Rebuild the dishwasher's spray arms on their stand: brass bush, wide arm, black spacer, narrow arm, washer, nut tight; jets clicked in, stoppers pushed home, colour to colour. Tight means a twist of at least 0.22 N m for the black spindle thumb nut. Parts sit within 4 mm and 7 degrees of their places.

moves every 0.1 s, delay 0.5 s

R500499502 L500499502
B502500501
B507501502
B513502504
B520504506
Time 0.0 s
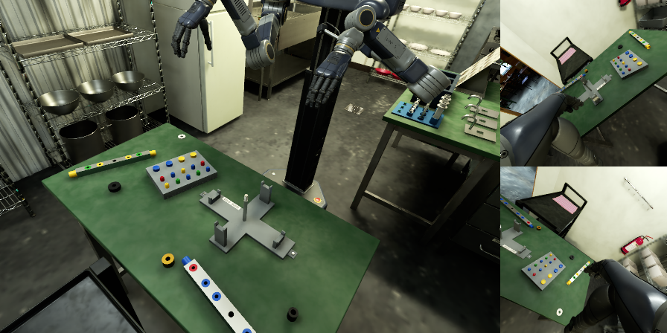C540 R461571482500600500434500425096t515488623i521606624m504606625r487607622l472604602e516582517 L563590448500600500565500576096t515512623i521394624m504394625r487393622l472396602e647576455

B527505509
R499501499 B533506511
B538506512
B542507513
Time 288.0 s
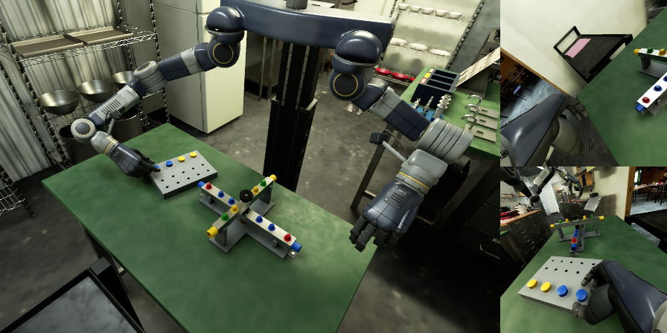C540 R427656429558569543560500420021t515522624i515572625m506544575r490540567l479539560e417601489 L571615335499600500575500566037t515479625i523428625m506427625r490460566l479461560e638598402

Rt499503500i500496500
Rt499504500
Ri499495500
Rt499504500i499495500
Ri500495500
Rt499503500i500494500
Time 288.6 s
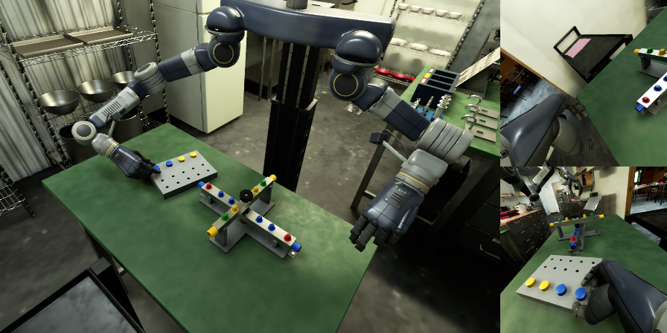C540 R427657429557570543560500420020t516522624i515571625m506544575r490540567l479539560e417601489 L571615335499600500575500566037t515479625i523428625m506427625r490460566l479461560e638598402

Rt500503500i501494500
Rt500504500i500499499
Rt500505499i501492498m500500499r500500499l500500499
Rt501518495i503480493m500500497r500500497l500500497
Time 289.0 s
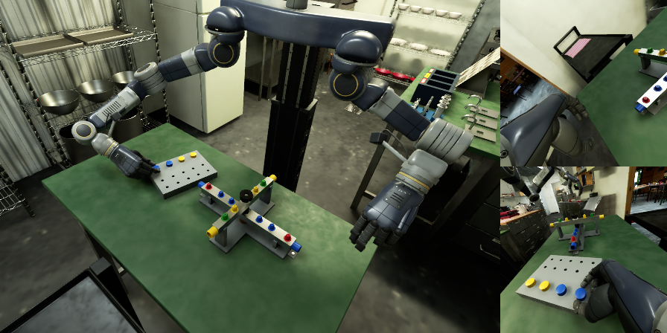C540 R427657429557570543560500420012t515527624i515565626m506543575r490540567l479539560e417601489 L571615335499600500575500566037t515479625i523428625m506427625r490460566l479461560e638598402

Rt502529489i505469487l501500497
Rt503532487i506467484m500500497r500500497
Rt502530488i505470486m500500497r500500497l501501497
Rt502522493i503478491m500500497r500500497
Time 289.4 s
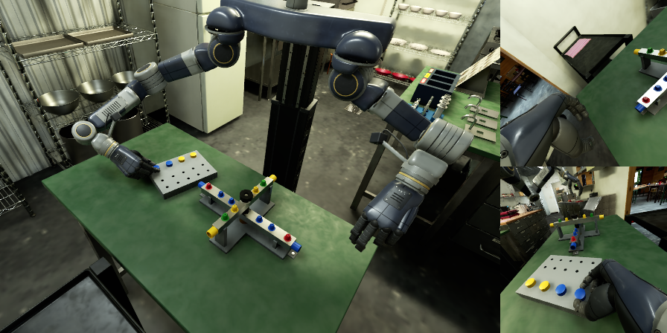C540 R427657429557570543560500420010t516528624i515563626m506544575r490540566l479539560e417601489 L571615335499600500575500566037t515479625i523428625m506427625r490460566l479461560e638598402

Rt501515496i502484495m500500497r500500497l500500498
Rm500500497r500500497l500500498
Ri499483494m500500497l500500498
Rm500500497r500501497l500501498
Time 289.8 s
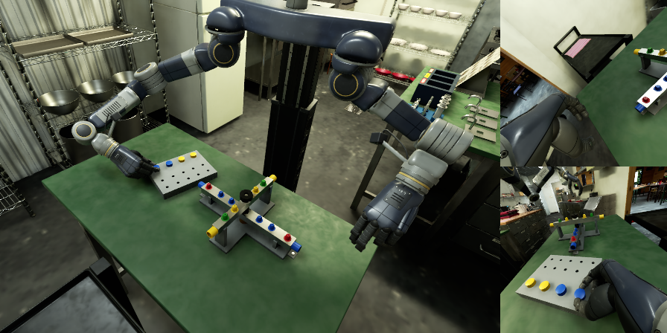C540 R427657429557570543560500420008t516530624i516561626m506544570r490540562l479539556e417601489 L571615335499600500575500566037t515479625i523428625m506427625r490460566l479461560e638598402

R500498501t502518494i503479492m500500497l500501498
R500495501t502522492i504477490
R500489501t502520493i504478491m500501498r499501499l500501499
R501484501500499500500t502515495i503483494l500501499
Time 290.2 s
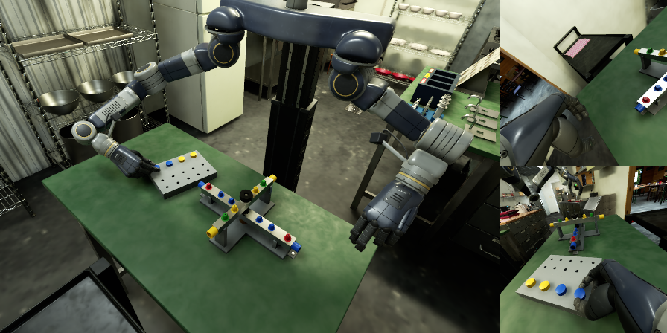C540 R427657429557570543560500420008t516530624i516562626m506544567r490540559l479540553e417601489 L571615335499600500575500566037t515479625i523428625m506427625r490460566l479461560e638598402

R503481501499497501500r500501499
R505480500497494503500i503484495r500502499
R507485499495491505500e495489500
R509492498494488506500
